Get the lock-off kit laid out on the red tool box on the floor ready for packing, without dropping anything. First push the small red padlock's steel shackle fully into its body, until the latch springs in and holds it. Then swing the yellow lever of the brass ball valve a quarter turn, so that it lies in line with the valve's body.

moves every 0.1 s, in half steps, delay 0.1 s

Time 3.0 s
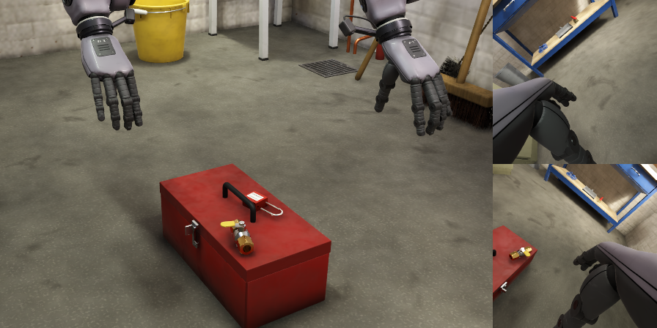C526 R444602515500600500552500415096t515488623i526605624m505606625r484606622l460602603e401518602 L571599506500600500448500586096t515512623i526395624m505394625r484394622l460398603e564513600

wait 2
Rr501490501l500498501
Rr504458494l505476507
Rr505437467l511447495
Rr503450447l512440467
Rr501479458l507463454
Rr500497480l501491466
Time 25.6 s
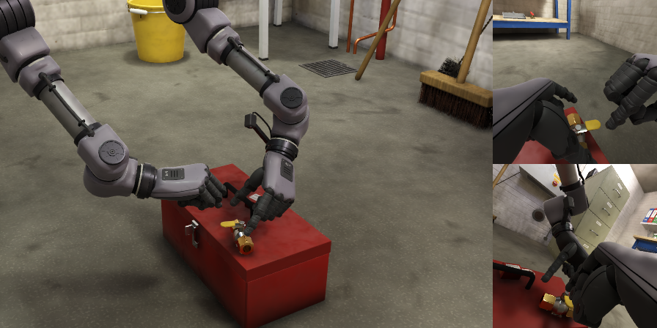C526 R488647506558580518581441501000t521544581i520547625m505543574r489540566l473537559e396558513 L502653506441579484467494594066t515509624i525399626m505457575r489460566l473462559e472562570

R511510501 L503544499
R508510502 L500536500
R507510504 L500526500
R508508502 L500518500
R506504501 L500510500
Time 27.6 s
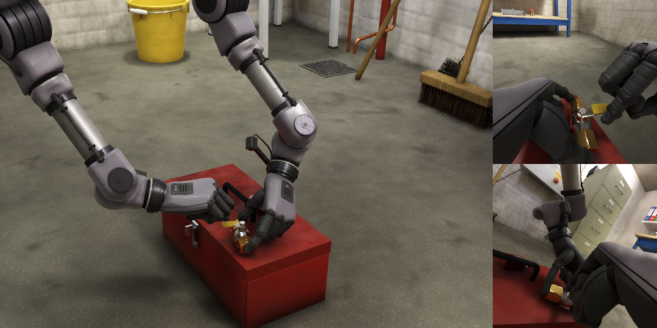C526 R491655506558580518581441501000t521544581i520547625m505543574r489540566l473537559e405561504 L502664505441579483467495594049t515498625i524411625m505457570r489460562l473462556e488559562

R497504501 Lm500500497r500499497l500500498
R496502500
Lt501456493m500500497r500499498l500499498
L486516506503500499500
Lm500500497r500499498l500499498
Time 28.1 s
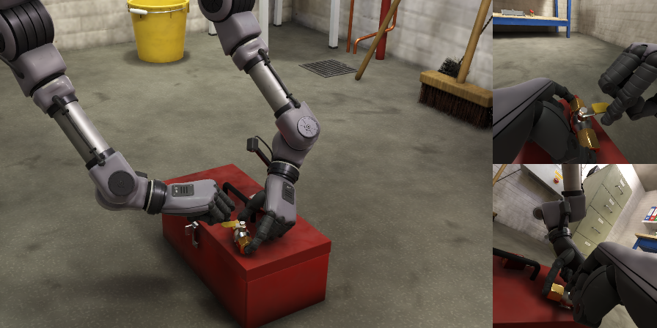C526 R491655506558580518581441501000t521544581i520547625m505543574r489540566l473537559e406561503 L503665505440578483467496594050t517499624i524412625m505456565r488459558l473462553e490559561

hold
L485514508
Lt500457494i497537494m500498499r500499499l500499499
R494500499
Lt500458495i497535495l500499499
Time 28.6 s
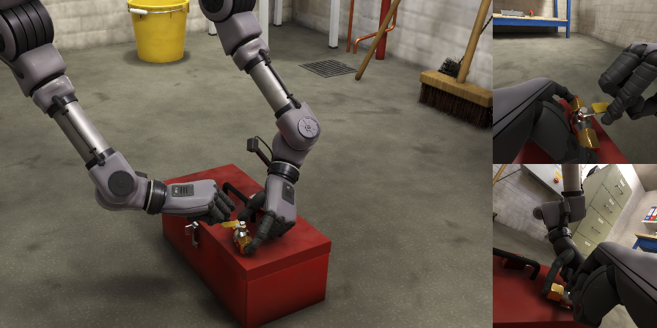C526 R491655506558580518581441501000t521544581i520547625m505543574r489540566l473537559e406561503 L503665505440578483468496595050t518499624i524412625m505455562r488457555l472461551e491559561

R494500499
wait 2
R499500493500498500500
R502500487500496500500
R504500482 L487516509
R503500479 L486516511
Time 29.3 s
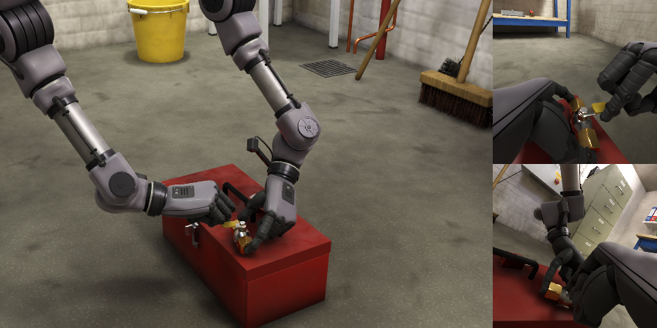C526 R492655505558580519581441502000t521544581i520547625m505543574r489540566l473537559e406561502 L503665505440578483468496595051t518499624i524412625m505455562r488457555l472460551e491559560

R503500479 L487516513
R504500478 L486516515t499458494i497537494
R506500474497496501500 L484516514
R508500470496492500500i500503501 L482516513
R511500468494490499500 L480516513
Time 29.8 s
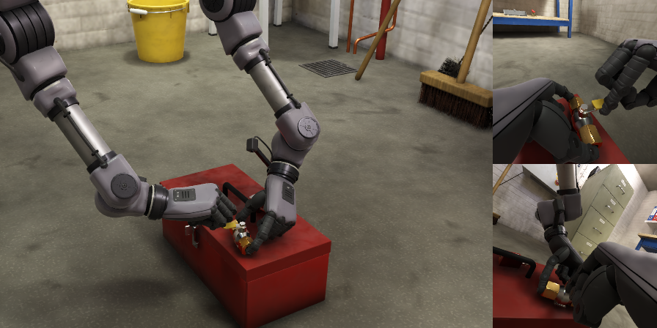C526 R492655503557580521581441504000t521544581i520545624m505543574r489540566l473537559e407562500 L503665506441578482466496594049t524495624i525409624m505455562r488457555l472460551e491558560

R512498466494490499500i500504501 L479516510t494465496i497536497
R514498467494490499500 L477516511t493469497i497534498
R515500470492490498500 L475516510t492471498i497531499
R517500470492488498500i501507503 L472516511t492473498i498529499
R519500471494490499500 L471516510
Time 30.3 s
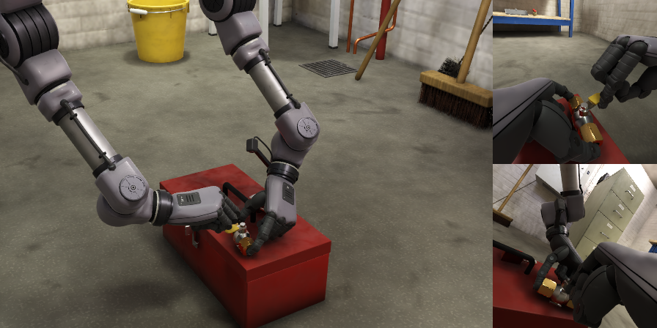C526 R494655500555580523579441515000t521544581i520542622m505543574r489540566l473537559e410562497 L503665505441578482465495594049t526495624i525408624m505455562r488457555l472460551e491558560

R520500474494490499500 L469518509t492469497i497533498
R520500477494490499500i501509504 L467518508t492468497i497534498
R517500479i501511504
Ri501513505
Ri501511504 Lt493466496i497535497
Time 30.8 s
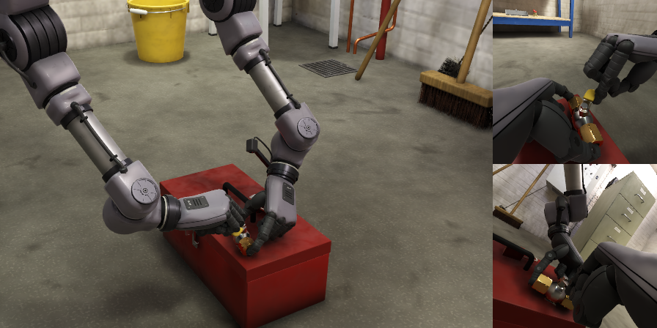C526 R496656497553581525578442523000t521543580i520541622m505543574r489540566l473537559e414562493 L503665505441578481465496594049t525495624i525409624m505455562r488457555l472460551e491558560

R511496487t500501500 Lt493465496i497536497
Ri501513504
R513498482496498498500i501514505 L464520509
R517498479495494497500i501515506 L462520508
R524498478495492497500i501516506
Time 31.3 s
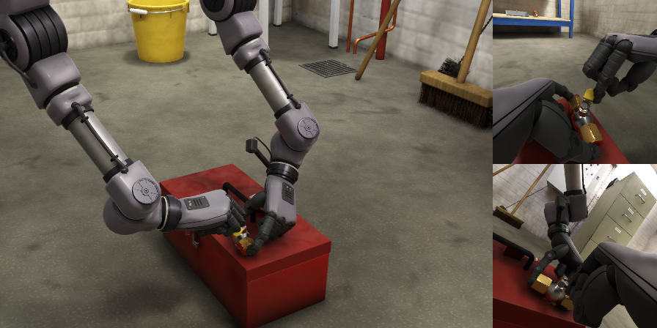C526 R496656497553581525577442524000t521544580i520540621m505543574r489540566l473537559e414562492 L503665505441578481465496594049t525495624i525409624m505455562r488457555l472460551e491558560

R527498482496490498500 L461520507
R528498485496490498500 L459522506
R528496489495490497500i501515506
R529498492495490497500 L457522506
R529498496496490496500 Lt492466497i497533498
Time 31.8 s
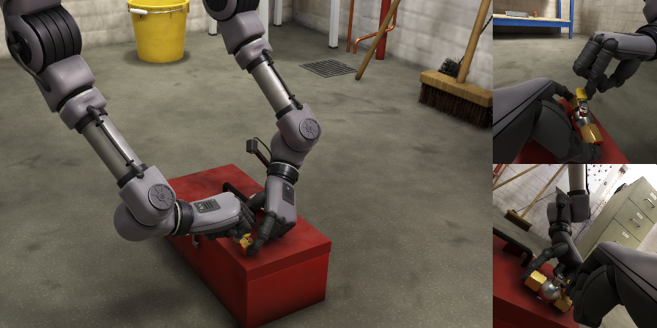C526 R500656496552581528574442533000t521544580i520538620m505543574r489540566l473537559e421561487 L503666505441578481465497594049t526496624i525409624m505455562r488457555l472460551e493558560

R528496498496490496500 L458522504t492468497i497532498
R526494502496490498500i501517506 Lt492468497i497531498
R523494503i502519507 L455522505
R516496499499498497500 Li498529499
R496494494i502525511 L460518505t492467498
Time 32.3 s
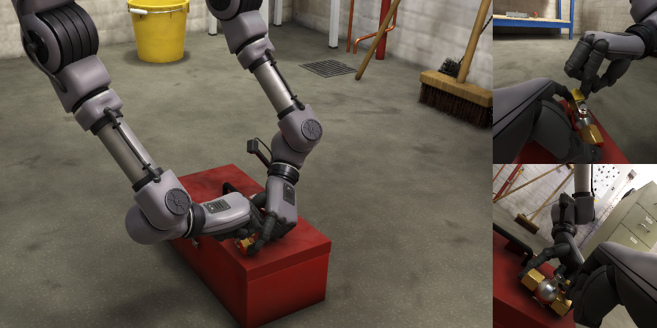C526 R504656496550581530571442540000t521544580i519533617m505543574r489540566l473537559e429560482 L503665505441578480465497594051t526498624i524411624m505455562r488457555l472460551e494557559

R477492488 L468512506
R464488487i502524509 L477506506
R462490486 L488500505
R479490492i501516504 L496500504t499465496i498533497
Ri501512502 Lt501461495i497538495
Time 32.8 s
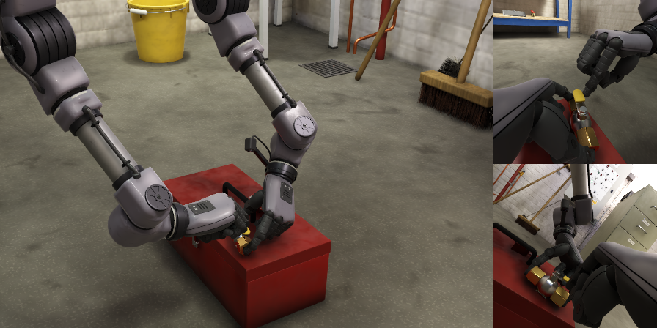C526 R497655493551581529570441540000t521544580i521553626m505543574r489540566l473537559e420562486 L502665505441578482467496594049t517496624i524410625m505455562r488457555l472460551e488560562

Ri501506501 Lt502459494i497539494
Ri500504501 Lt503459494
R500498500i500503501 Lt503468497i498530497
R494486499i500502500 L499502502t501489501i499510501
R487472498i500495499 L500500500500500500500t501500500i500500501
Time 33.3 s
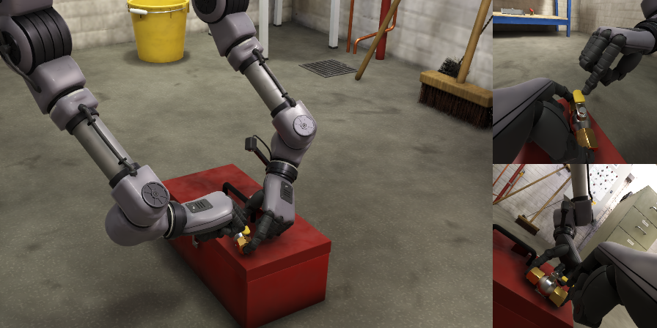C526 R496654493551581529570441540000t521544580i521557628m505543574r489540566l473537559e418562487 L502665505441579484467495594050t515497624i524410625m505455562r488457555l472460551e488560562

R477458497i499491497 L498498499t499500500i500499500
R470448494i499491497 L498496499t500499500
R469444491i500496499 Lt500499500i500501500
R467442490i500496499 Lt501501500i500499500
R467444490i500498499 Lt501505500i501495500m500501503r500501503l500501502
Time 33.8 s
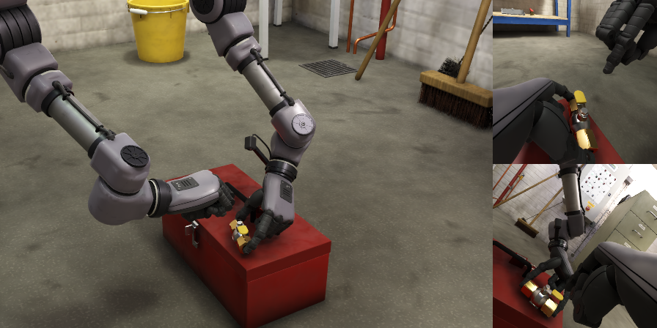C526 R490641491551581529570441540000t521544580i521548625m505543574r489540566l473537559e403562497 L501664505440579484467495594054t515500624i525407625m505455562r488457555l472460551e487560562

R467446490i500499500 Lt501509500i501491501m500501506r500503506l501502505
R474456494 L500492500t500509500i501492501r500502508l501502507
R480468495 L500476500t499504500i500497500m500500506r500501506l500501505
R490486497 L497450501i500501500m500500505r500500504l500500504
R496496500 L499428502m500501505
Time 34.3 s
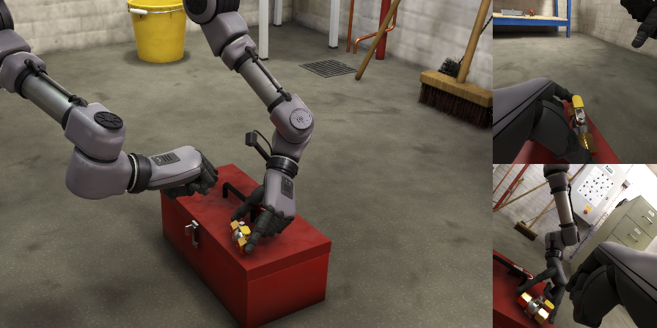C526 R483630490551581529570441540000t521544580i520547625m505543574r489540566l473537559e390559502 L502660505441579484467495594067t515510624i525400626m505456570r489460564l473462558e483561564

L505418503t500499500i500498499r500500502
L518418504
L532420507
L540426509
L538438510
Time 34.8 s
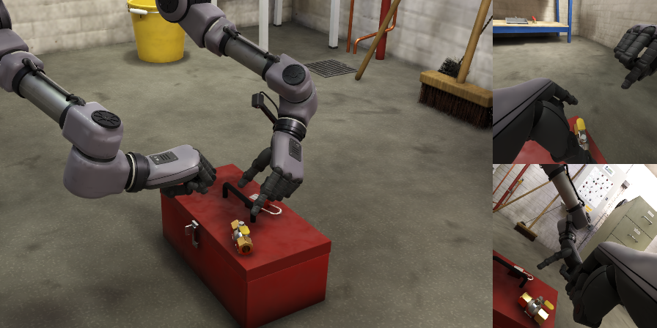C526 R483629490551581530570441540000t521544580i520547625m505543574r489540566l473537559e390559502 L506640506441579483467495594064t515509624i525403627m505457574r489460566l473462559e468562573

L531452509
L518474504
hold
hold
hold
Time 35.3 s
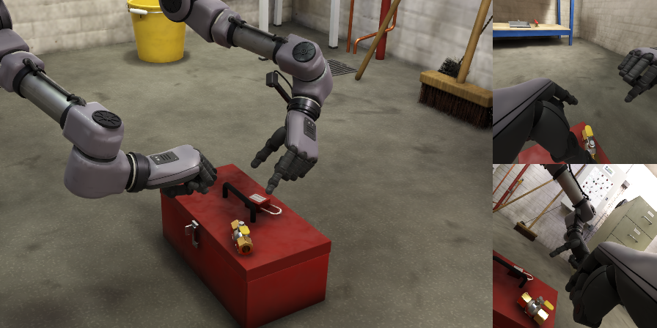C526 R483629490551581529570441540000t521544580i520547625m505543574r489540566l473537559e390559502 L511631508441579484467495594064t515509624i525403627m505457574r489460566l473462559e469562576

L500500500
hold
R502500501
R504500500
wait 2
R500502500
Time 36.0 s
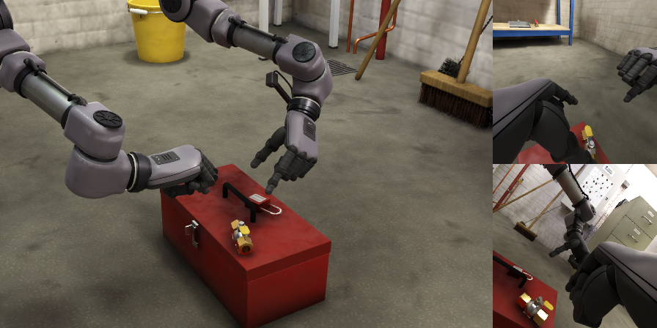C526 R483629490551581529570441540000t521544580i520547625m505543574r489540566l473537559e390559502 L511631508441579483467495594064t515509624i525403627m505457574r489460566l473462559e469562576

hold
hold
hold
hold
hold
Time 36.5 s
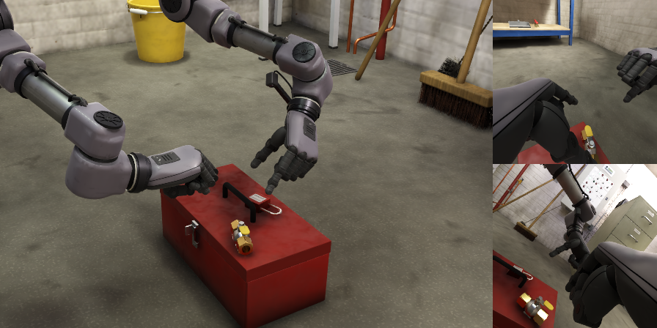C526 R483630490551581529570441540000t521544580i520547625m505543574r489540566l473537559e390559502 L511632508441579483467495594064t515509624i525403627m505457574r489460566l473462559e469562576

hold
hold
hold
hold
hold
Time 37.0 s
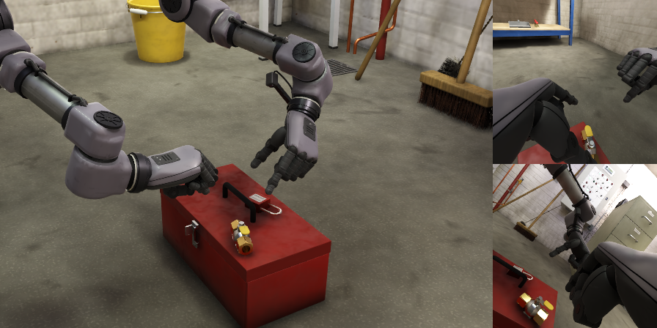C526 R483630490551581529570441540000t521544580i520547625m505543574r489540566l473537559e390559502 L511632508441579483467495594064t515509624i525403627m505457574r489460566l473462559e469562576

done
